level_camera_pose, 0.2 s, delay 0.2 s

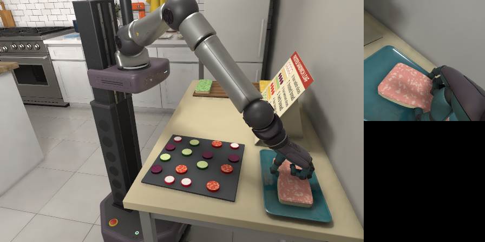R 302 494 546, 1 100 0, 97 -1 -23, 40, tips 16 11 115, 16 87 122, 6 44 72, -10 40 64, -21 39 58. Base. Camera 522, -2 47 88, 100 4 0
R575623387501600500597499477040t500500500i500500500m500500500r500500500l500500500 B500500500

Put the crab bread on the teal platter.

R575624387501600500598499478039i500499500
